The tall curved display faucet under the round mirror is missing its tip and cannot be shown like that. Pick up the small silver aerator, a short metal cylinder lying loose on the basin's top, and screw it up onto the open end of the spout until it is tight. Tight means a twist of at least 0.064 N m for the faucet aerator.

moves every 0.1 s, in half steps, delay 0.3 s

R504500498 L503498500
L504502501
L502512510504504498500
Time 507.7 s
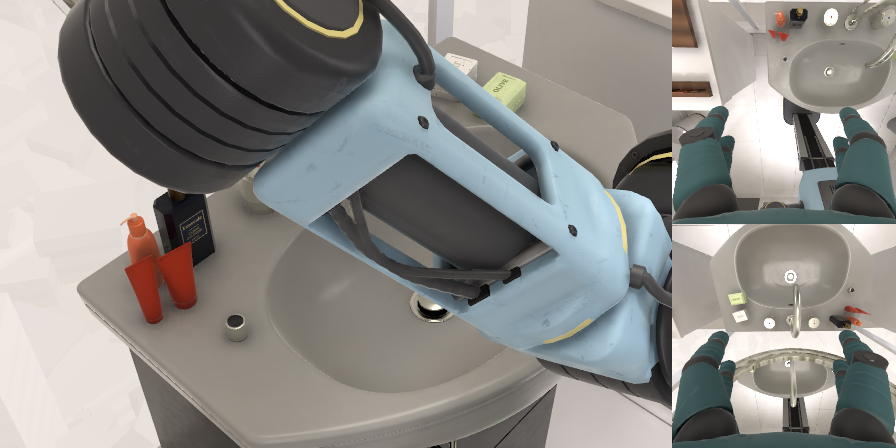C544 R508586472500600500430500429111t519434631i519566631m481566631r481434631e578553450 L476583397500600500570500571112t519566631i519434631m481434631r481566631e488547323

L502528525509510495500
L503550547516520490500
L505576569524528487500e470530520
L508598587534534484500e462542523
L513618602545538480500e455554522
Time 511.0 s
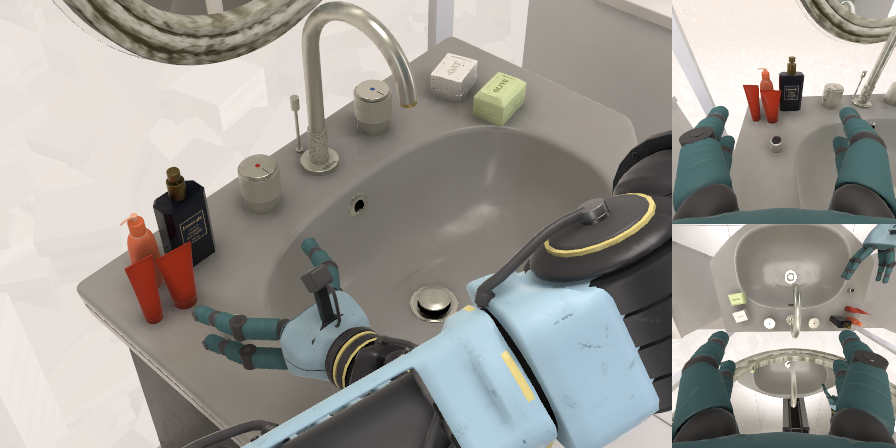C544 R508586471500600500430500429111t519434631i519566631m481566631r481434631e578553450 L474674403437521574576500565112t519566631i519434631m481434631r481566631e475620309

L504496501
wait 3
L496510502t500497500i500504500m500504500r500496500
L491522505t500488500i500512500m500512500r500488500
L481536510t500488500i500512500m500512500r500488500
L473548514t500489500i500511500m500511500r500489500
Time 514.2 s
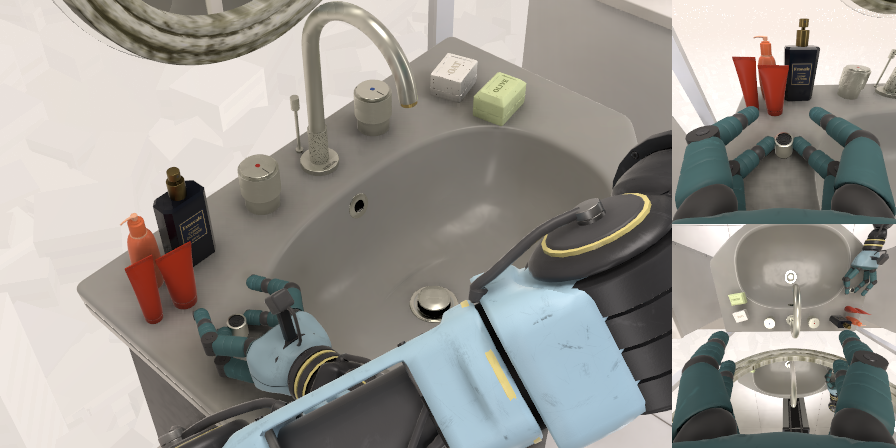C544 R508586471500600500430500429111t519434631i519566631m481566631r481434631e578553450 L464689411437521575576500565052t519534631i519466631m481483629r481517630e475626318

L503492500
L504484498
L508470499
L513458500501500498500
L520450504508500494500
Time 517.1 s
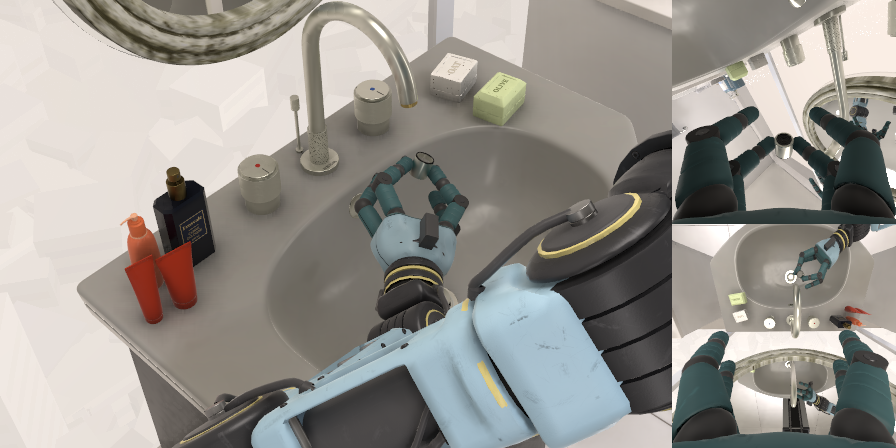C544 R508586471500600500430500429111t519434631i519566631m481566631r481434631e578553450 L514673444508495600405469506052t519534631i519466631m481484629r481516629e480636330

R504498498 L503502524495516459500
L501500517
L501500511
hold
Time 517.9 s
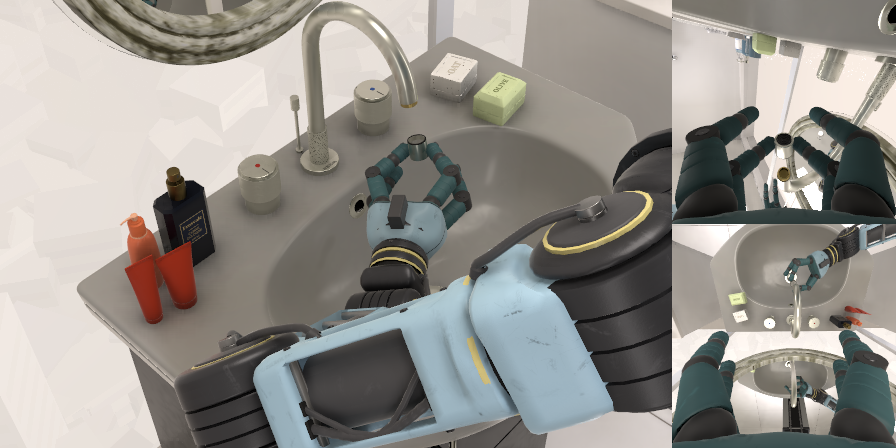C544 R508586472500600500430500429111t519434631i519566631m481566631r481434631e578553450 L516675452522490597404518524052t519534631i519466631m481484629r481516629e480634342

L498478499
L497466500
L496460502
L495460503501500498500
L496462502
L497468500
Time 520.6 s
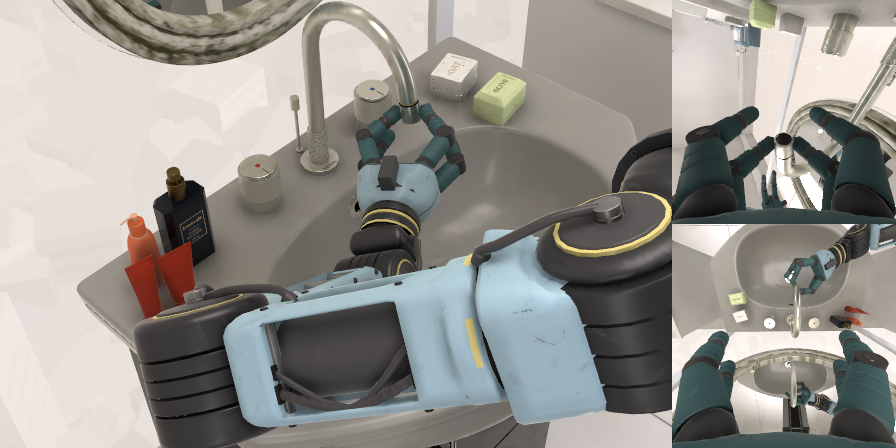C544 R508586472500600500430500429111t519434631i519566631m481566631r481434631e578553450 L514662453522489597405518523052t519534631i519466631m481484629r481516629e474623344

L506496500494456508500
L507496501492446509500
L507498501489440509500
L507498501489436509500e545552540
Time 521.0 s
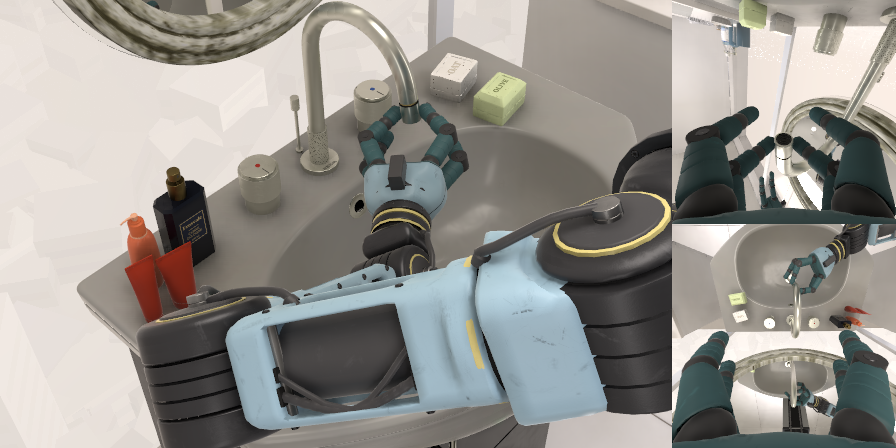C544 R508586471500600500430500429111t519434631i519566631m481566631r481434631e578553450 L514662453512491599402517513052t519534631i519466631m481484629r481516629e475625343

L507498501488434511500
L506498502488432511500
L506498502488432511500
L507498504489432509500
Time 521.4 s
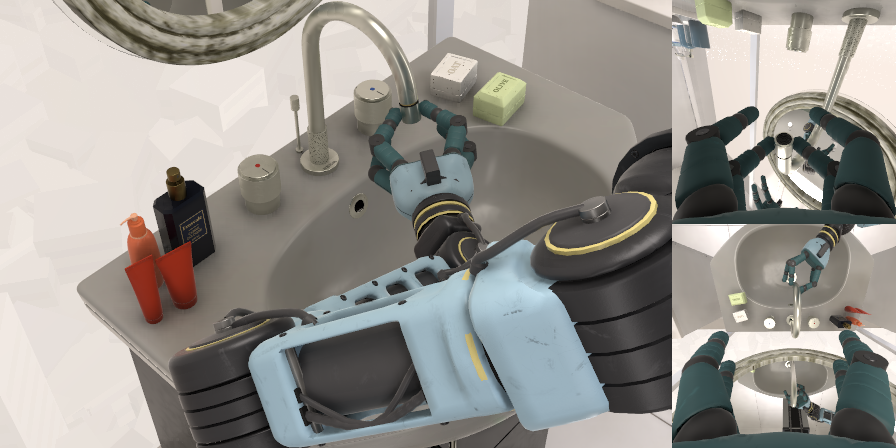C544 R508586471500600500430500429111t519434631i519566631m481566631r481434631e578553450 L514662453481495598402513482052t519534631i519466631m481484629r481516629e480633345

L505498504489432509500e590544573
L505500504489432509500
L505500504489432509500
L505502504489432509500
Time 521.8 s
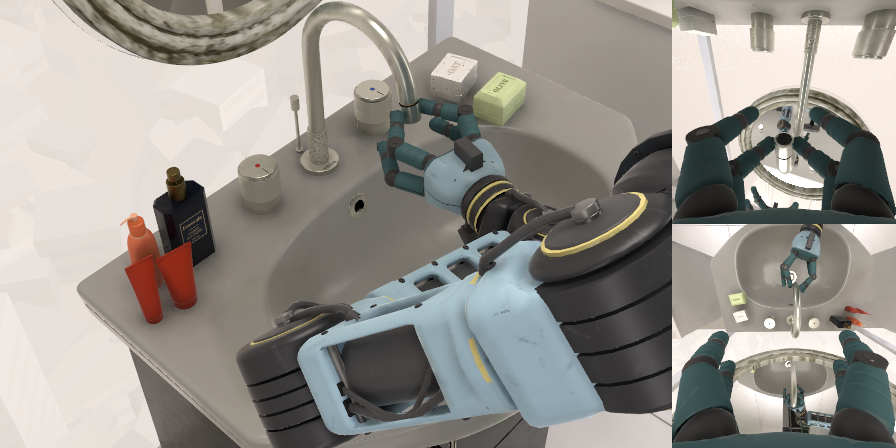C544 R508586471500600500430500429111t519434631i519566631m481566631r481434631e578553450 L513662453448499585415505448052t519534631i519466631m481484629r481516629e491642354

L505502504489434509500
L506504502491442508500
L504504501492452506500
L503502500495468503500
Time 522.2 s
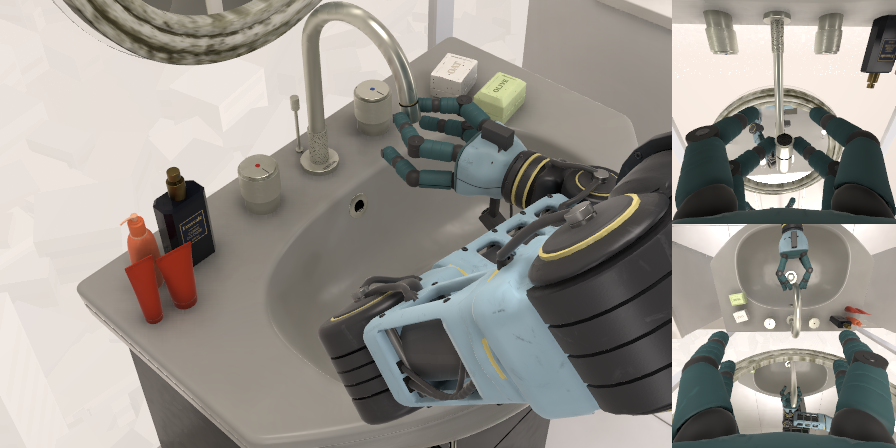C544 R508586471500600500430500429111t519434631i519566631m481566631r481434631e578553450 L513662453420499560440498420052t519534631i519466631m481485629r481517629e506647365

L503502500497482503500
hold
hold
hold
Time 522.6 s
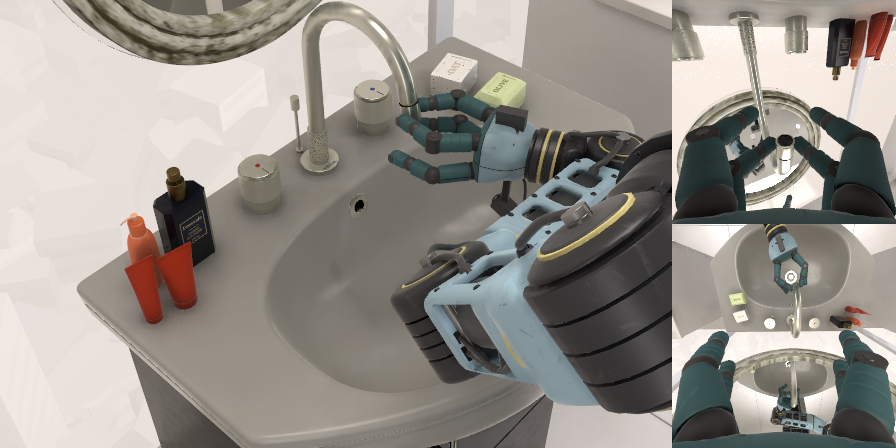C544 R508586472500600500430500429111t519434631i519566631m481566631r481434631e578553450 L513662453407498536464491407052t519534631i519466631m481485629r481517630e520647374

hold
Lm500509497r500488496
Lm500504499r500495499
Lt500501500i500499500m500499500r500501500
L501500498t500503500i500497500m500497500r500503500
Lt500499500i500501500
Lt500497500i500502500
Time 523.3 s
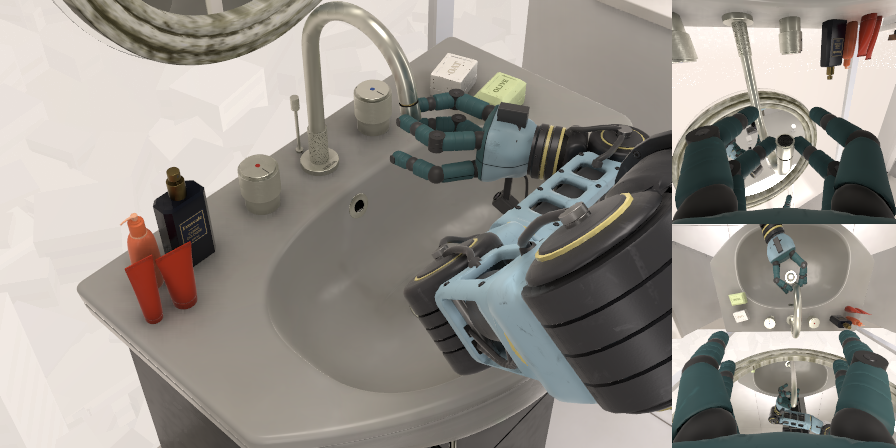C544 R508586472500600500430500429111t519434631i519566631m481566631r481434631e578553450 L514662453405498532468490406052t519534631i519466631m481485629r481518630e522646375

Lt500497500
L500494497503512497500m500493501r500506500
L501492496504528493500m500488502r500511501e456514463
L498490493506556487500m500488502e410518427
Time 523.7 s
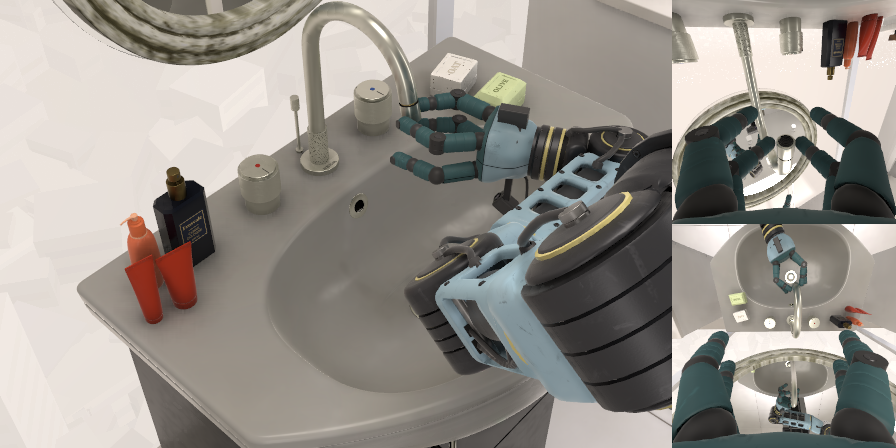C544 R508586472500600500430500429111t519434631i519566631m481566631r481434631e578553450 L514663453405498533468491406053t519535631i519465631m481482629r481521630e522647375

L496492489510582482500m500491501e369508398
L495494488510602479500e339484378
L494494485511612478500m500497500r500502500e331452368
L496496486509616476500e340422368
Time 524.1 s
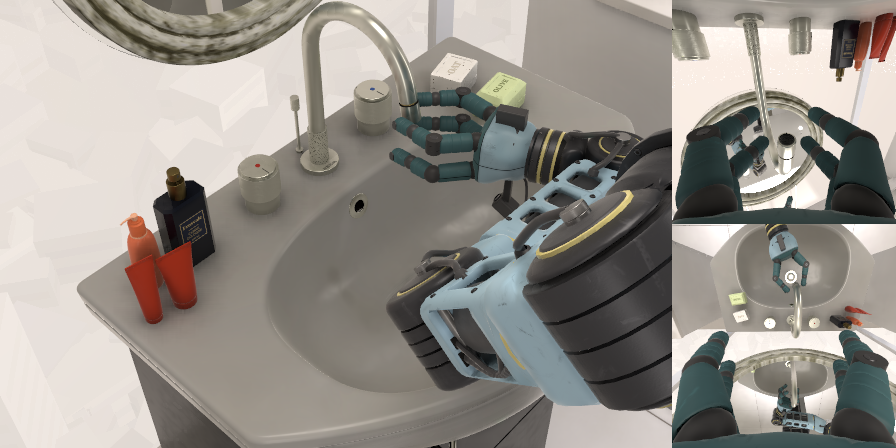C544 R508586472500600500430500429111t519434631i519566631m481566631r481434631e578553450 L514662453410501544456493411050t519533631i519467631m481473631r481529631e516648370

L496496486508618478500e360402374
L495498488507612480500e393404391
L493498489506602484500e426420414
L492500491503594487500e452438442
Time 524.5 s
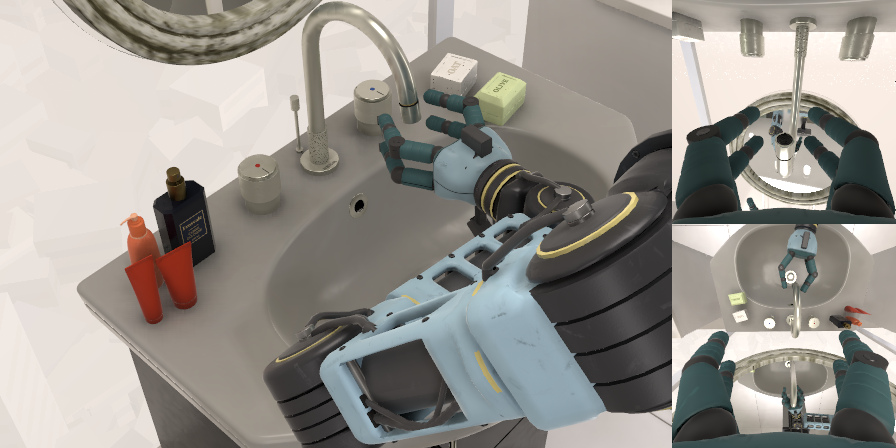C544 R508586472500600500430500429111t519434631i519566631m481566631r481434631e578553450 L513661453449505586414505449049t519533631i519467631m481468631r481532631e491644351

L490506494501584490500e463438479
L487512497497578495500
L487516500498574496500
L492512501497568497500
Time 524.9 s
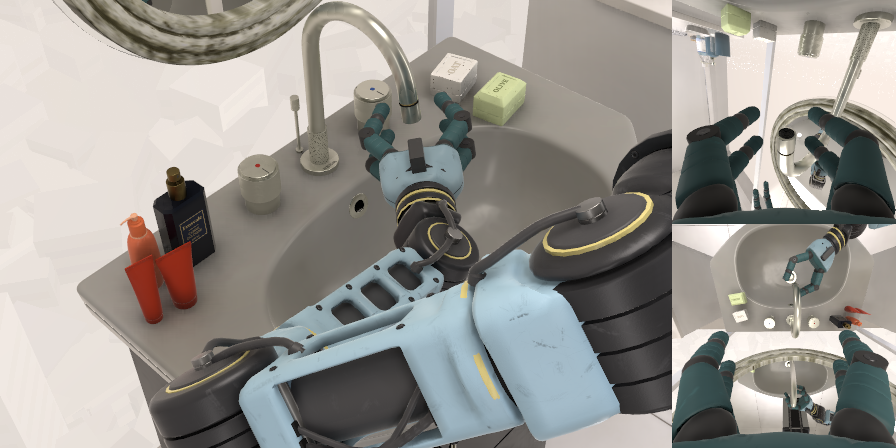C544 R508586472500600500430500429111t519434631i519566631m481566631r481434631e578553450 L514660453498502600401516498049t519533631i519467631m481468631r481532631e477631336

L494506500497560497500
L497502497498542499500
L500500497
hold
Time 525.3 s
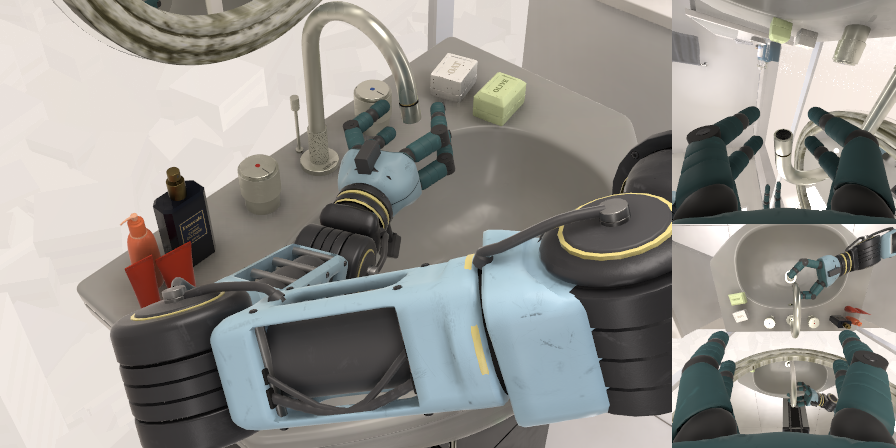C544 R508586471500600500430500429111t519434631i519566631m481566631r481434631e578553450 L513661452543498590412520543049t519533631i519467631m481468631r481532631e472618342

L501498498499504502500
hold
hold
hold
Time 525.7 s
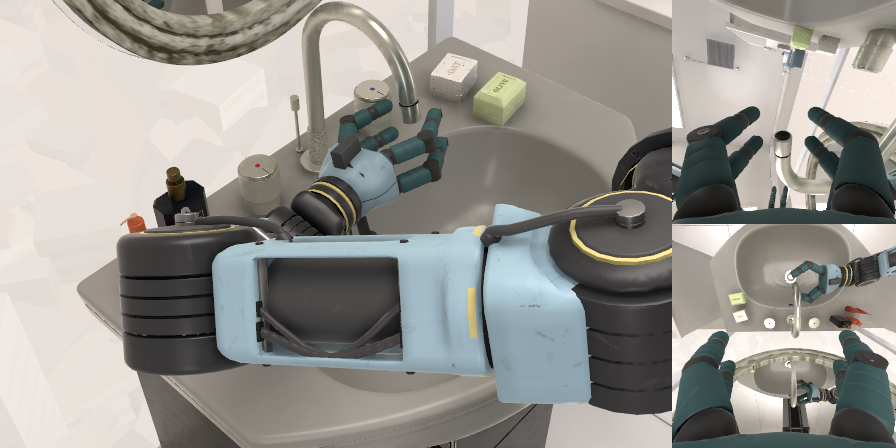C544 R508586472500600500430500429111t519434631i519566631m481566631r481434631e578553450 L513661452559499581421521558049t519533631i519467631m481468631r481532631e472613349

Lt500502500i500499500m500502500r500498500
Lm500507501r500493501
Lt500501500m500514498r500486498
Lm500514497r500486497
Lm500514497r500486497
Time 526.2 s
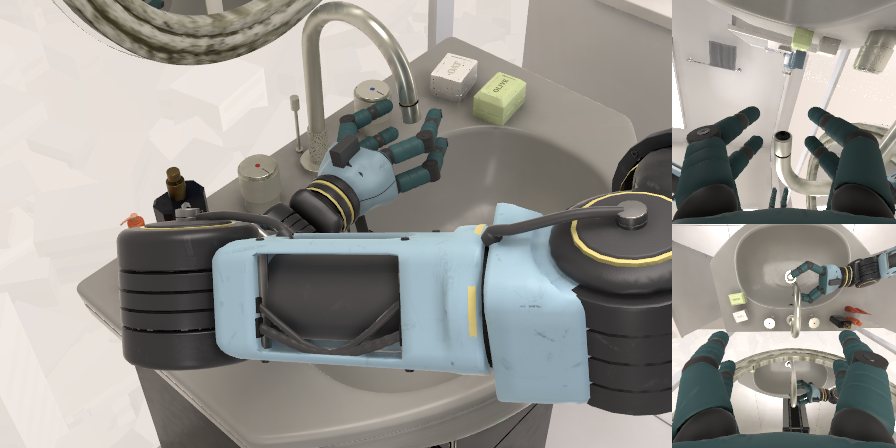C544 R508586472500600500430500429111t519434631i519566631m481566631r481434631e578553450 L513661452560500580421521558050t519533631i519467631m481468631r481532631e472612350

L503500500m500513496r500487496
Lm500513495r500487495
Lm500513495r500487495
hold
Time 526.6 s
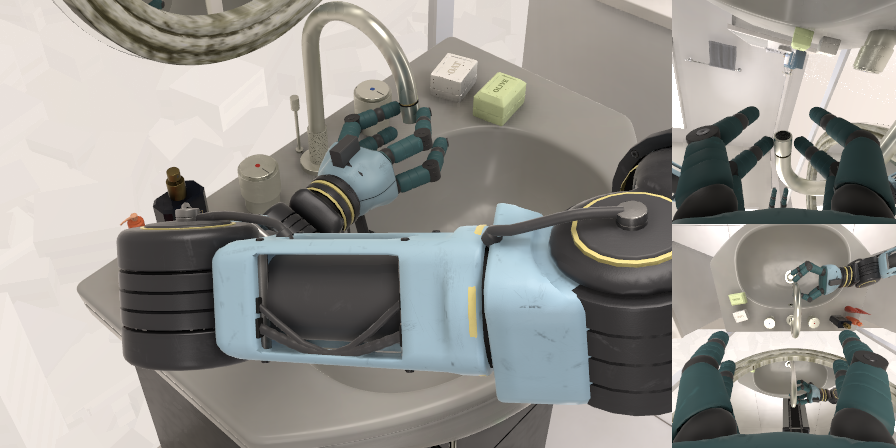C544 R508586472500600500430500429111t519434631i519566631m481566631r481434631e578553450 L513661452560500580421521558051t519534631i519466631m481482629r481518629e472612350

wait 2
L504498498499490502500
L504498498497476503500
L507498498495456506500
L510496498491440508500
L509496495489438509500
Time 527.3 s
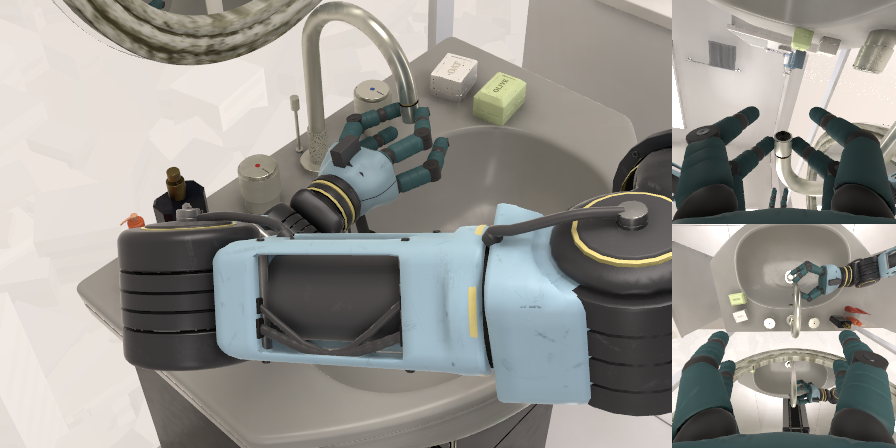C544 R508586472500600500430500429111t519434631i519566631m481566631r481434631e578553450 L513661452559500581421521558051t519534631i519466631m481483629r481515629e472612349

L511494493489444509500e543604421
L512494495491450508500
L513494497491444508500
L511498499488434511500
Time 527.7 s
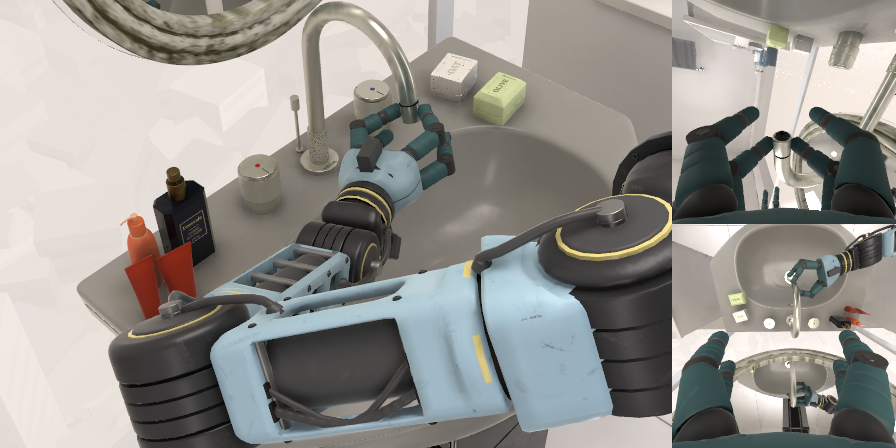C544 R508586471500600500430500429111t519434631i519566631m481566631r481434631e578553450 L513661452533504594407519532051t519534631i519466631m481482629r481514628e473624336

L511502499486424514500
L513502500483420514500
L513502500483418514500
L512502502484418513500e584562599
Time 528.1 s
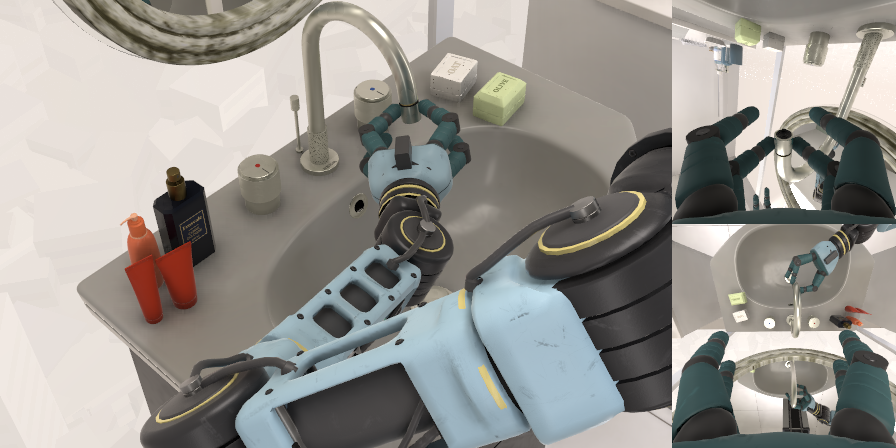C544 R507586472500600500430500429111t519434631i519566631m481566631r481434631e578553450 L513660452503509600401517502051t519534631i519466631m481484629r481516629e478632333

L510502503484418513500e597558605
L512502505486418514500
L510502506486418514500
L510502506487418512500
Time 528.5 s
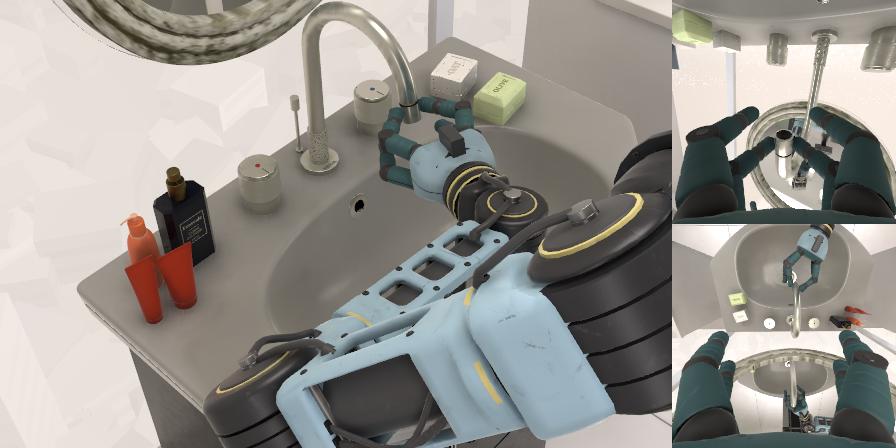C544 R508586471500600500430500429111t519434631i519566631m481566631r481434631e578553450 L514661452460515591409508459051t519534631i519466631m481484629r481516629e486641345

L510500503488428511500
L509500502491442508500e602508562
L507500501493464505500e571506536
L506500500497480503500
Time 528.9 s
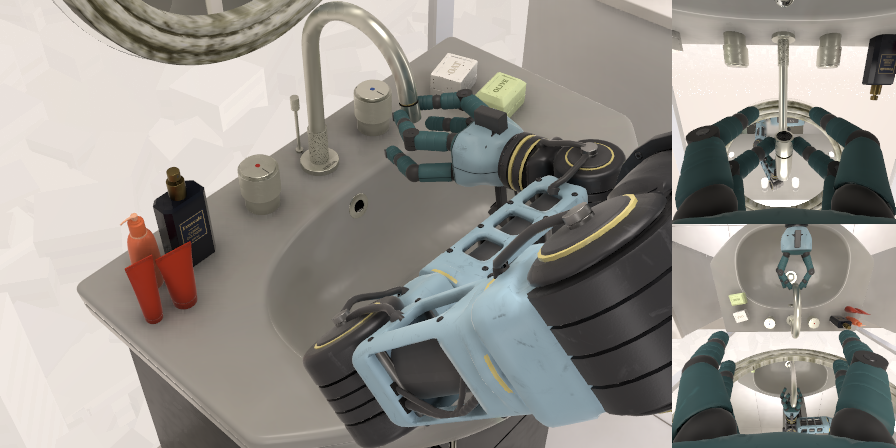C544 R508586471500600500430500429111t519434631i519566631m481566631r481434631e578553450 L514661452425517564435499424051t519534631i519466631m481484628r481516629e504648362

hold
hold
hold
hold
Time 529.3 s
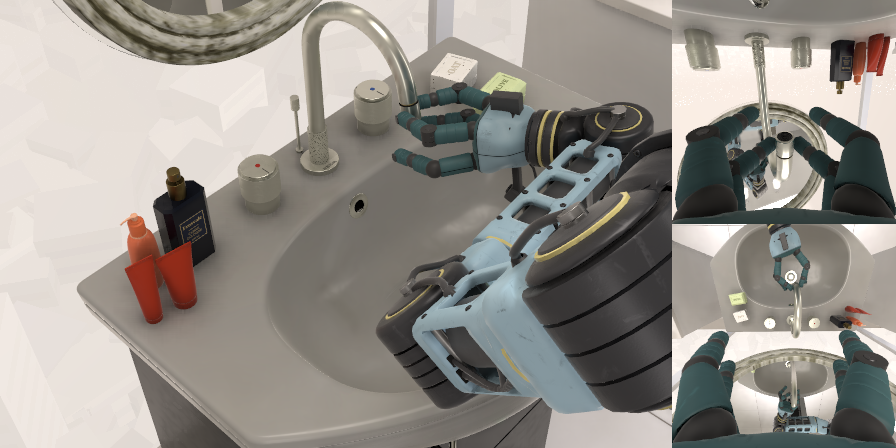C544 R508586472500600500430500429111t519434631i519566631m481566631r481434631e578553450 L514661453411517542456493410051t519534631i519466631m481485628r481517629e517649369

Lm500507498r500491497
L503498497502502501500m500501500r500499500
L503498497503514500500t500502500i500498500m500498500r500502500
L498498496507530498500t500501500i500499500m500498500r500502500
L495498493511558493500t500498500i500501500
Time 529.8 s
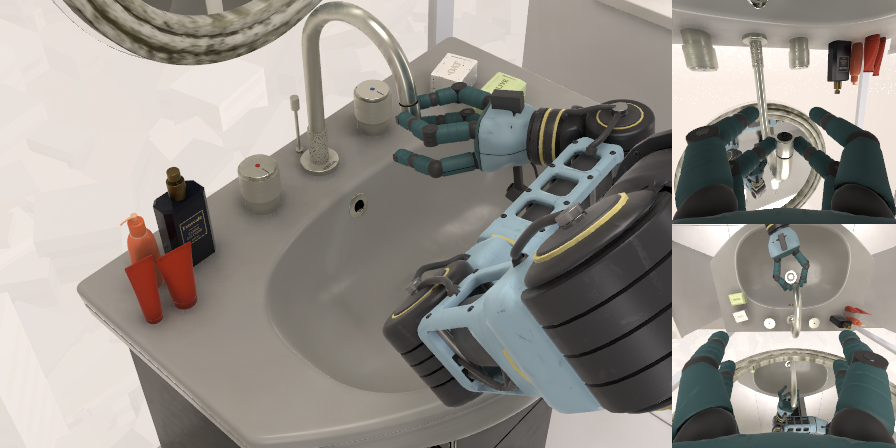C544 R508586472500600500430500429111t519434631i519566631m481566631r481434631e578553450 L514661453410517541458493410051t519534631i519466631m481484629r481517630e518649369

L492498491515582489500i500502500
L492496488517600486500
L492496488519606484500e348438367
L492496488519610484500m500489501r500510500e361416370
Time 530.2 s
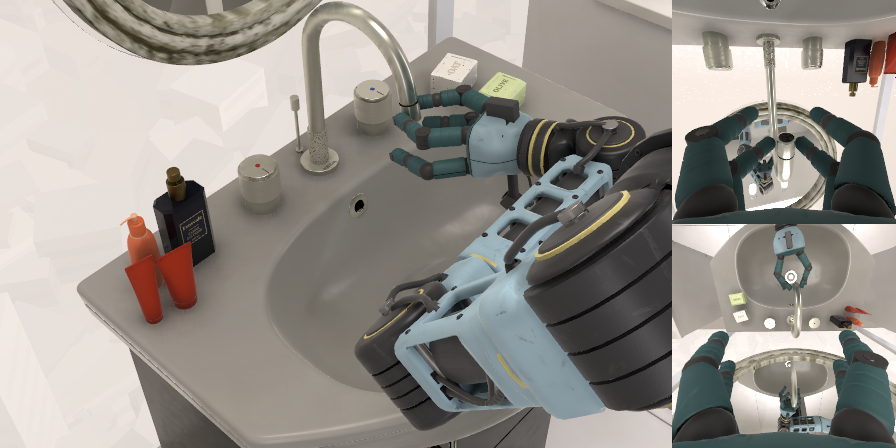C544 R508586472500600500430500429111t519434631i519566631m481566631r481434631e578553450 L514661453417518553445496416053t519535631i519466631m481483629r481520630e511650364

L493496489519606484500m500487502r500511501e386410383
L493500489513590488500m500488502r500510501
L495502491508568491500r500506501
L497504495505550494500m500496501
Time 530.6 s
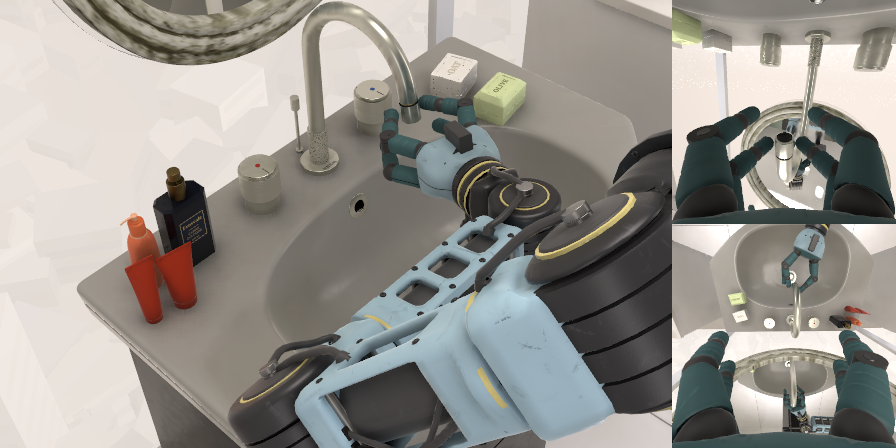C544 R508586472500600500430500429111t519434631i519566631m481566631r481434631e578553450 L514661453466514593407509464049t519532631i519467631m481478629r481524630e489644345

L498502499504542495500m500498500
L498498499505538497500
L498498499505536497500
L493504499504532495500
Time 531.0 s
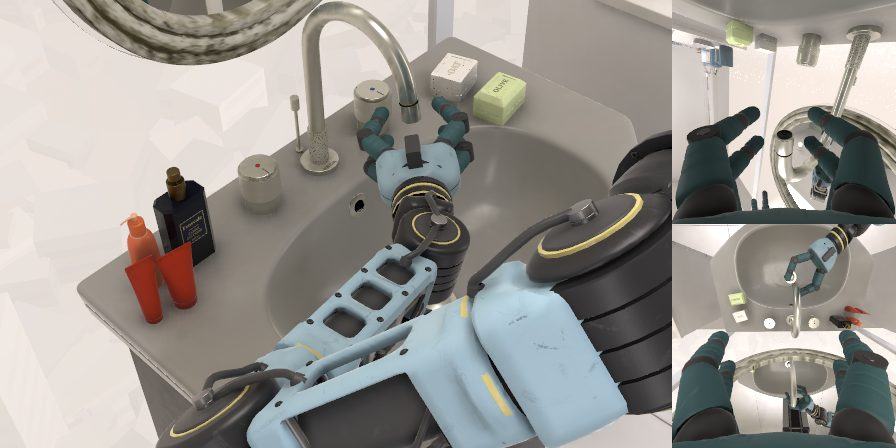C544 R508586472500600500430500429111t519434631i519566631m481566631r481434631e578553450 L514661452503509600401516502049t519532631i519467631m481469631r481532631e479635332

L496508499501532496500e483474514
L496508499501532496500
L500504500503534497500
L498502499504536495500
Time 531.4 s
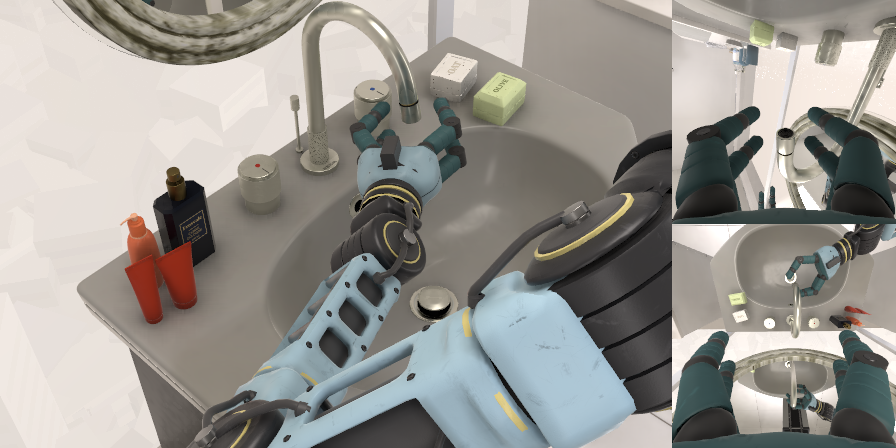C544 R508586471500600500430500429111t519434631i519566631m481566631r481434631e578553450 L513660452523506597404518521049t519532631i519467631m481468631r481532631e481637328

L498500499504536495500
L498500499504536495500
L498500499504536495500
L500500500504534495500
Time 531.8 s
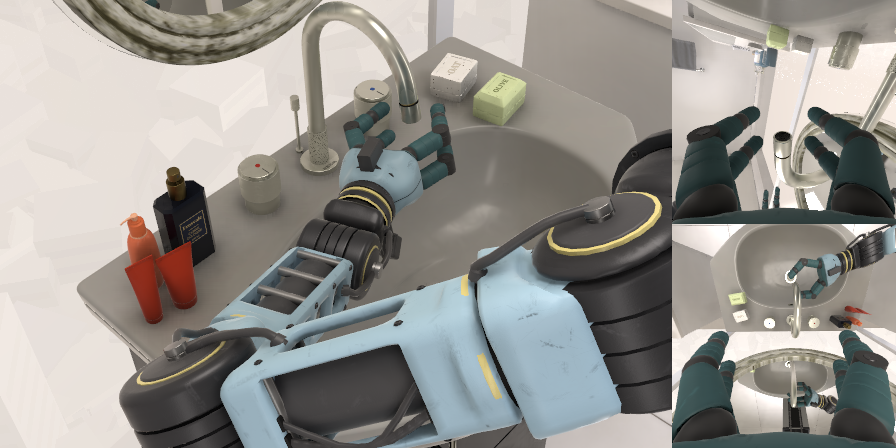C544 R508586472500600500430500429111t519434631i519566631m481566631r481434631e578553450 L513661452537503593409519536049t519532631i519467631m481468631r481532631e474626335

L500500500501524498500
hold
L501498498500506500500
hold
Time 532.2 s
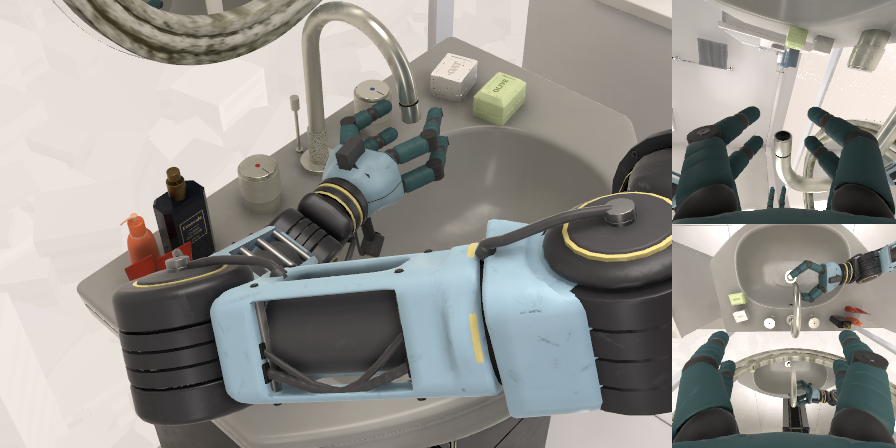C544 R508586472500600500430500429111t519434631i519566631m481566631r481434631e578553450 L513661452556499583419521555049t519532631i519467631m481468631r481532631e472617344

hold
hold
L503500500t500502500i500499500m500509500r500490500
hold
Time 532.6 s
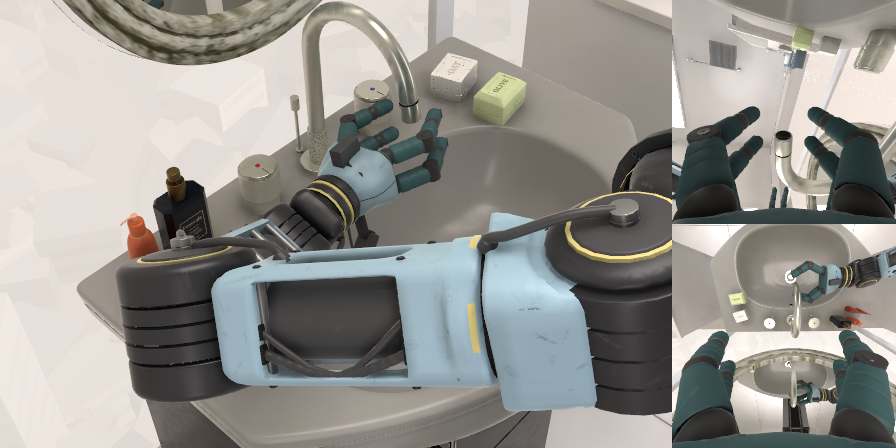C544 R508586472500600500430500429111t519434631i519566631m481566631r481434631e578553450 L513661452560499580422521559049t519532631i519467631m481468631r481532631e472616347

Lm500514497r500486497
Li500499500m500514497r500486497
Lm500513496r500487496
Lm500513495r500487495
Lm500513495r500487495
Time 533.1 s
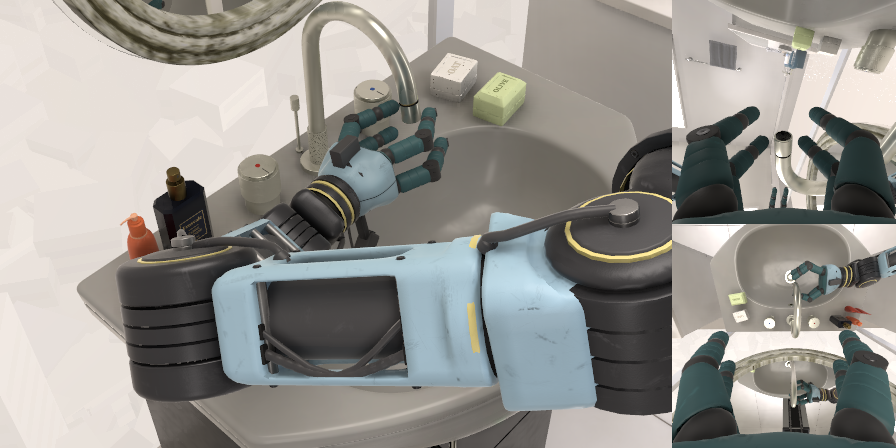C544 R508586472500600500430500429111t519434631i519566631m481566631r481434631e578553450 L513661452560499580422521559051t519534631i519467631m481477630r481523631e472616347

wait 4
L500498497
hold
hold
L503500497499488502500
L504498495497476503500
L505498497495456506500
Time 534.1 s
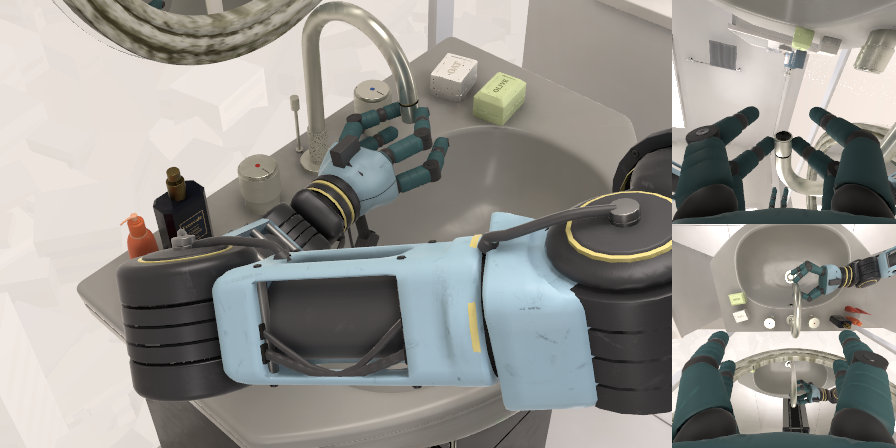C544 R508586472500600500430500429111t519434631i519566631m481566631r481434631e578553450 L513661452560499580422521559052t519534631i519466631m481483629r481516629e472616347

L508496496491442508500
L508498494491444508500e546612402
L508498494491454508500e562616417
L508496494495466506500e563594441
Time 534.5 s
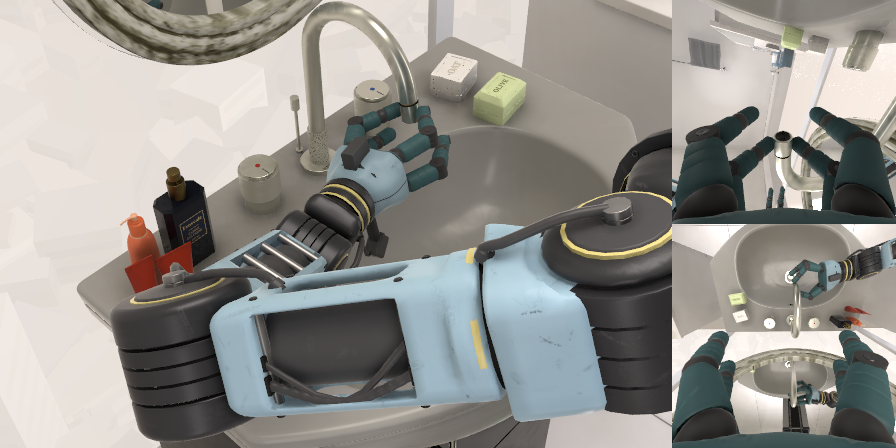C544 R508586472500600500430500429111t519434631i519566631m481566631r481434631e578553450 L513661452547501588413520545052t519534631i519466631m481483629r481515629e472618342

L507494495496470505500e540554468
L508496496496470505500e511514496
L508496499494458508500e495494525
L510496498491442511500
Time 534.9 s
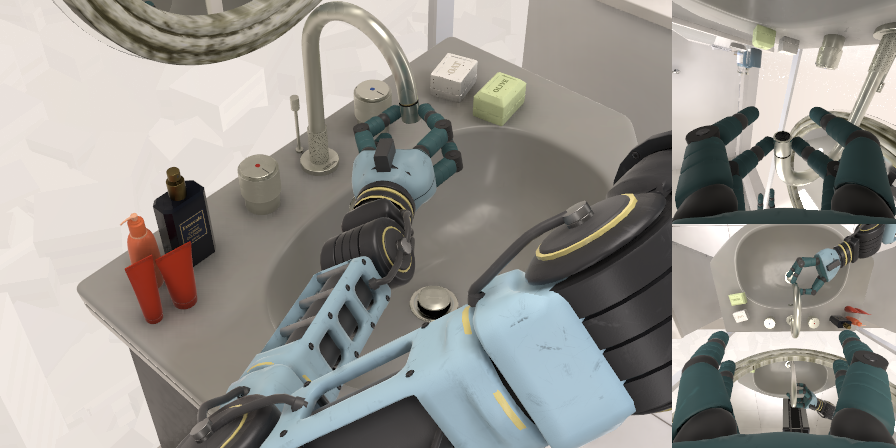C544 R508586472500600500430500429111t519434631i519566631m481566631r481434631e578553450 L513661452522507597404518521052t519534631i519466631m481483629r481515629e480636328

L511500499487430512500
L511502499484422513500
L511502499484420513500e564556585
L512502502484418513500e582560595
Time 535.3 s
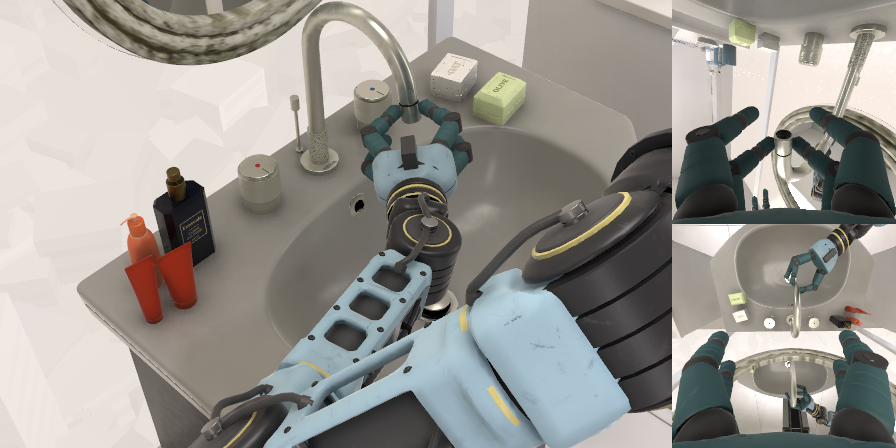C544 R507586472500600500430500429111t519434631i519566631m481566631r481434631e578553450 L513661452498510600401516497052t519534631i519466631m481483629r481516629e482638329

L510502503484418513500
L510502503485418511500
L509502505487418512500
L509502505487418512500
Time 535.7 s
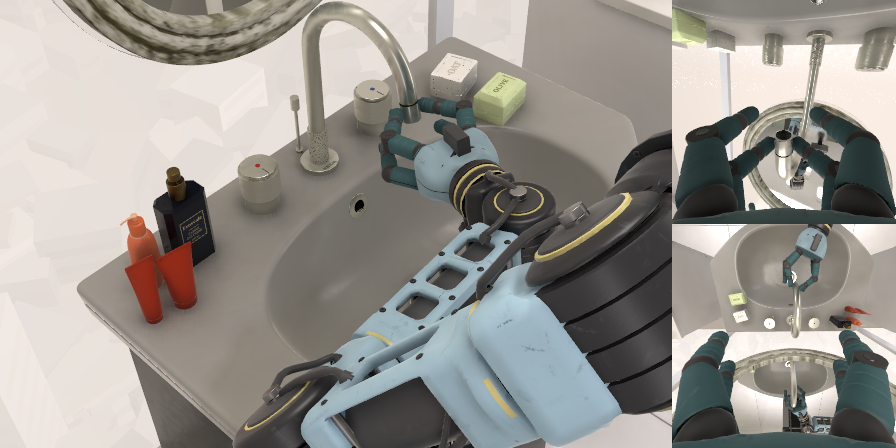C544 R508586471500600500430500429111t519434631i519566631m481566631r481434631e578553450 L514661452456516589411507455052t519534631i519466631m481484629r481516629e490645341

L507500504488426511500
L507500504491442508500
L504500501493462505500
L504500498
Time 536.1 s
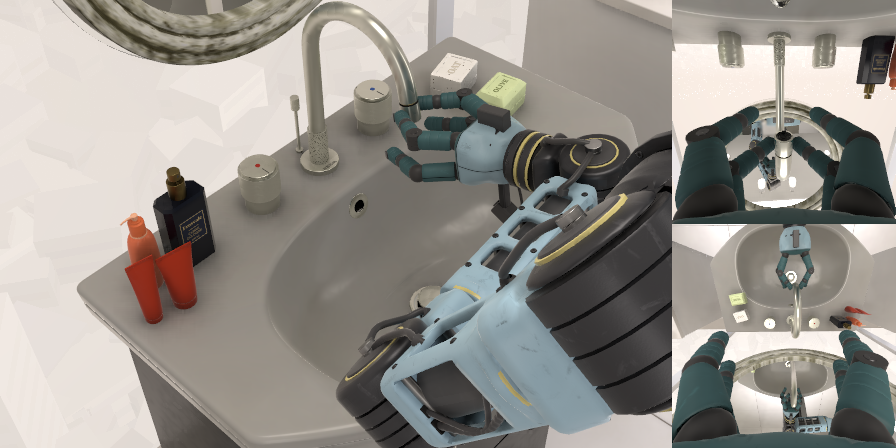C544 R508586471500600500430500429111t519434631i519566631m481566631r481434631e578553450 L514661452422517560439498421052t519534631i519466631m481484629r481516629e508652357

L503500497499490502500
hold
hold
hold
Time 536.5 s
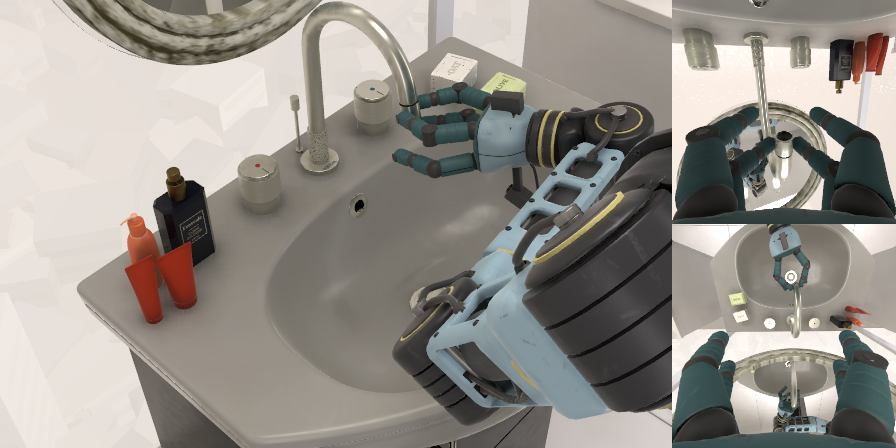C544 R508586472500600500430500429111t519434631i519566631m481566631r481434631e578553450 L514661452411517542456493410052t519534631i519466631m481484628r481516629e519652367

Lm500511496r500488496
L501500498502502501500m500505498r500495498
L500500497504514498500m500499500r500501500
L498500496507530498500t500502500i500498500m500498500r500502500
L495498493511558493500t500499500i500501500m500498500
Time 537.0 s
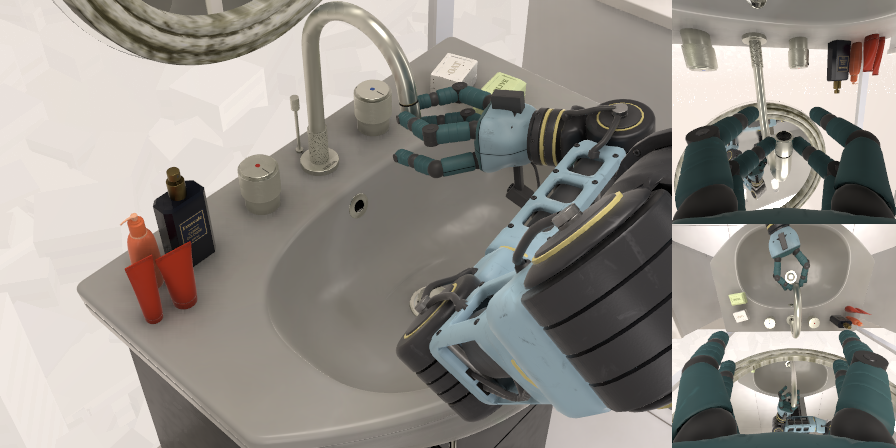C544 R508586472500600500430500429111t519434631i519566631m481566631r481434631e578553450 L514661452410517541458493410052t519534631i519466631m481484629r481517629e520651367

L492498491515582489500t500498500
L492498488517600486500i500502500
L490496487519608484500
L492496488519610484500m500490501r500509500
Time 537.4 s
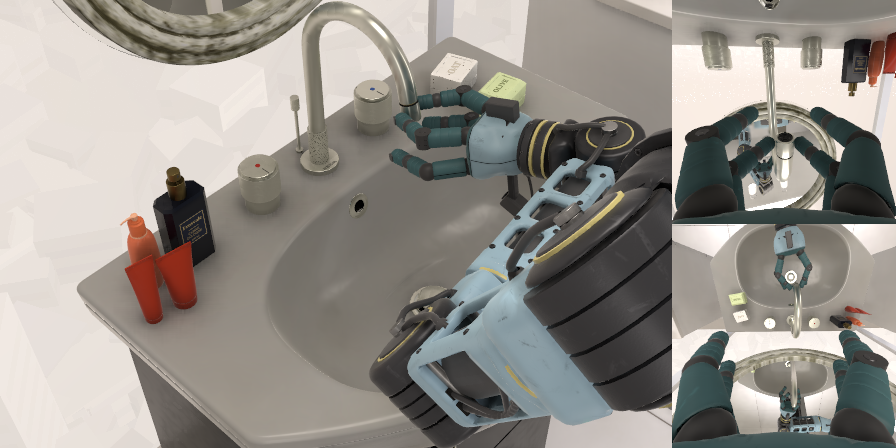C544 R508586472500600500430500429111t519434631i519566631m481566631r481434631e578553450 L514661453420518558441497419052t519534631i519466631m481482629r481519630e514653362

L493496489519608484500m500489502r500511501
L495498491514590486500m500490502r500510501
L495500491509570489500m500493501r500507501
L495502493505554494500
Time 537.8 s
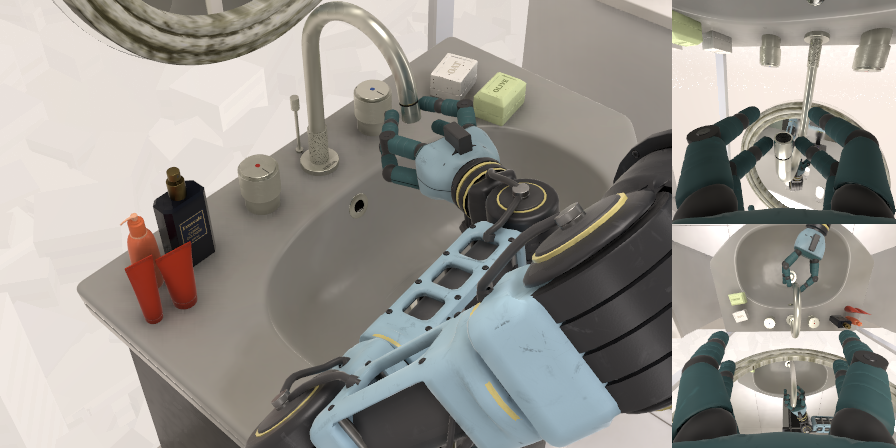C544 R508586472500600500430500429111t519434631i519566631m481566631r481434631e578553450 L513661452466515593407509464049t519533631i519467631m481478629r481523630e492647341

L497500497505548494500
L503496503507546495500m500498500
L500500503505546497500r500501500e611602465
L491510498504546495500
